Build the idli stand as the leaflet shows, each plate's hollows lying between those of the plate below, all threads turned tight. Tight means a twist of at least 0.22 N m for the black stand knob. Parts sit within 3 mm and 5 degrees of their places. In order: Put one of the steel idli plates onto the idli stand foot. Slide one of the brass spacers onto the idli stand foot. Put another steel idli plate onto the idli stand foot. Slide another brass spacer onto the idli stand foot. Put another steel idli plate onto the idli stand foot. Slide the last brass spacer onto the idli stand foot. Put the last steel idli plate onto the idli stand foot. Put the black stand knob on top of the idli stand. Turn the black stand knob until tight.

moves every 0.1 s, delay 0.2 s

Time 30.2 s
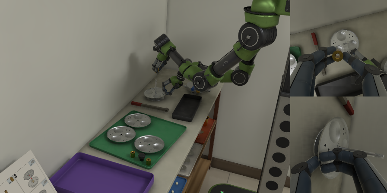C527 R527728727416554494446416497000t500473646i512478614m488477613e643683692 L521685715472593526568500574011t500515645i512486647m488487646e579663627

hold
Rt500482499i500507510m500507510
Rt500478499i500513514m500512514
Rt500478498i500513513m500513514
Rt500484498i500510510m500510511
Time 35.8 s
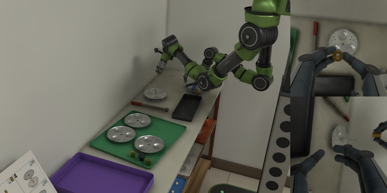C527 R565706721417555494445416497019t500461646i512498639m488498639e670684677 L523690720468594513538501592011t500515645i512486647m488487646e583663630

L498520506
L500515501501500500500
L500511499t500493498i500509497m500505498
L500511499i500508497
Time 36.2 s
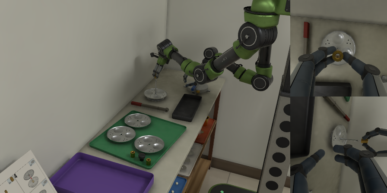C527 R564706722417555494445416497019t500461646i512498639m488498639e670684677 L520700728471595511538502592011t500515645i512486647m488487646e580658635

L500508499
hold
hold
hold
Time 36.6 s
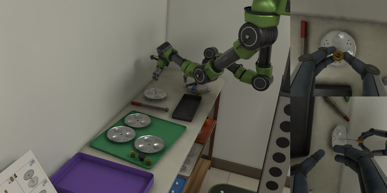C527 R564706721417555494445416497019t500461646i512498639m488498639e670684677 L520704728471595511538501592011t500515646i512487647m488487646e580658635

hold
hold
L501512499
L500526499
L501537499
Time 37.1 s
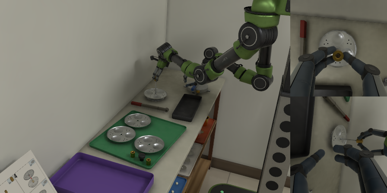C527 R564706721417555494445416497019t500461646i512498639m488498639e670684677 L520704728471595511538501592011t500515646i512487647m488487646e580658635

L501541498
L501542498
L501542498t500491496i500509496m500506498
L501535498t500490496i500510496
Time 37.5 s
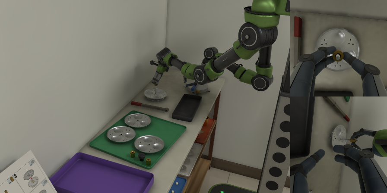C527 R564706721417555494445416497019t500461646i512498639m488498639e670684677 L520714728471595511538501592011t500515646i512487647m488487646e580658635

L501526498t500489496m500507498
L501515498
Lt500491497i500509497m500506498
Lt500493497i500508497m500505498
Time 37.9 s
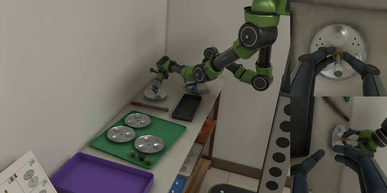C527 R564706721417555494445416497019t500461646i512498639m488498639e670684677 L520726728471595511538501592011t500515646i512487646m488487646e579656636

hold
hold
Rt500508500i500521508m500521508 Lt500496499i500504498m500502499
Rt500512500 Lt500499500i500500501m500500501
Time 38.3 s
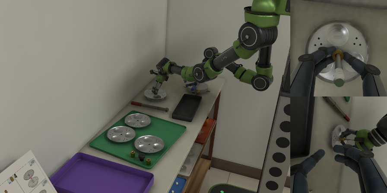C527 R564706721417555494445416497019t500461646i512498639m488498639e670684677 L520728728471595511538501592011t500515645i512487647m488487646e579656637

Rt500512500m500518506 Lt500501500i500498500m500498500
Rt500512500i500508502 Lt500503500i500497500m500497500
Rt500505498i500498499m500498499 Lt500504500i500496500m500496500
Rt500503500i500501500m500501500 Lt500507500i500493500m500492500
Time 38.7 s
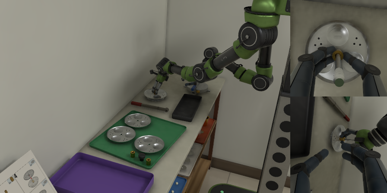C527 R564706721417555494445416497028t500471646i512516646m488516646e670684677 L520728728471595511538501592014t500516646i512485647m488486647e579656637

Rt500505498i500497499m500497499 Lm500494500
Rt500513496i500492497m500492497
Rt500501500i500501500m500501500
Rt500498502i500504501m500504501
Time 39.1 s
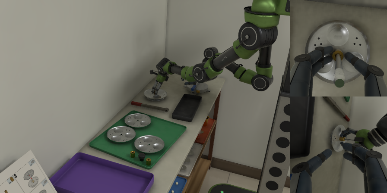C527 R564706721417555494445416497020t500479644i512516646m488516646e670684677 L520728728471595511538501592027t500523646i512478647m488479647e579656637

hold
hold
Ri500502501
hold
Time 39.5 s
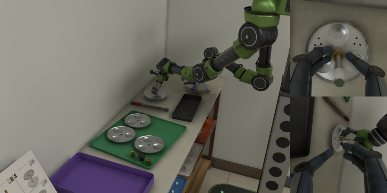C527 R564706721417555494445416497020t500480645i512517646m488518646e670684677 L520728728471595511538501592029t500524646i512477647m488478647e579656637

L506494497
L516486494
L521481485499503501500
L518481473496507504500
L508485461493511507500
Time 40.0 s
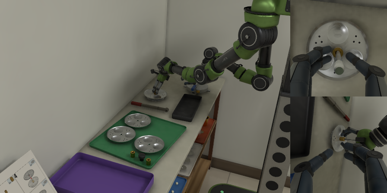C527 R564706722417555494445416497022t500480646i512519647m488519646e670684677 L523725726471595511539501592029t500524646i512477647m488478647e582660633

L496491452491515510500
L487496447490517511500
L483498445489519512500
L481499444489520512500
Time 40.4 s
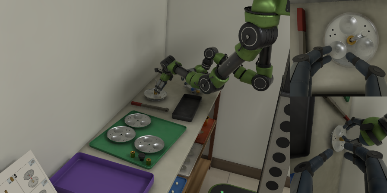C527 R565706721417555494445416497022t500480646i512519647m488519646e670684677 L524722715464593509549510587029t500524646i512477647m488478647e586667626

L482499444488520512500
R498500487 L482499444488520512500
R492502466500498498500 L482499445488519512500
R487505446500496497500 L481500445488519512500
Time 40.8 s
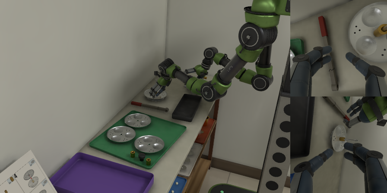C527 R564706721417555494445416497022t500480646i512519647m488519646e670684677 L517721698454588508564527572029t500524646i512477647m488478647e588672617

R483506433500495496500 L481500444488519512500
R482506429499494496500 L481500444488520512500
R482506428499494496500 L482499444489520512500
R482507428499494496500 L482500444489520512500
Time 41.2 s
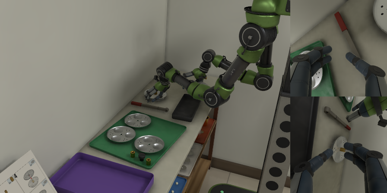C527 R560707706419558491443418495022t500480646i512519647m488519646e672684679 L510721681443582509572544553029t500524646i512477647m488478647e591676609

R482507427499493496500 L482500444489519513500
R482507427499493496500 L481500444488519513500
R482507427499493496500 L482499445488519513500
R482507428499494495500 L482499445488520513500
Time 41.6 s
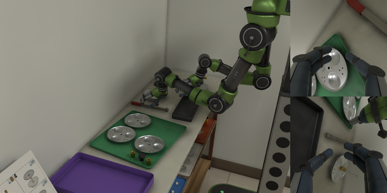C527 R553710683422561486439421492022t500480646i512519647m488519646e670684683 L503721664435575514574559531029t500524646i512477647m488478647e594680600

R481507427499494495500 L482499444489520512500
R481506428499494496500 L481500444489520512500
R482506428499493496500 L481500444488519512500
R482506428499493496500 L481499444489520512500
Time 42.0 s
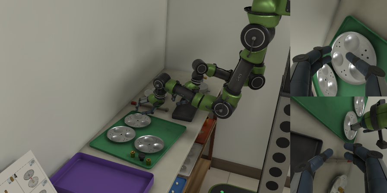C527 R546712660426565481436424489022t500480646i512519647m488519646e660685684 L495721647428567520569572507029t500524646i512477647m488478647e598682593

R482506428499494495500 L481499443489521511500
R482506428499494495500 L480499442490522508500
R482507428499494495500 L480499441491523504500
R482507428498493496500 L479499442493524500500
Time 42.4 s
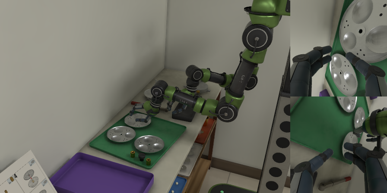C527 R539715638431568475434427485022t500480646i512519647m488519646e646684679 L488721629426560530558580484029t500524646i512477647m488478647e601683588

R482507429498494496500 L479499443493524497500
R482506429498494496500 L480498444494524496500
R483506429499494496500 L481497445494524495500
R486504441499495496500 L487497447494524495500
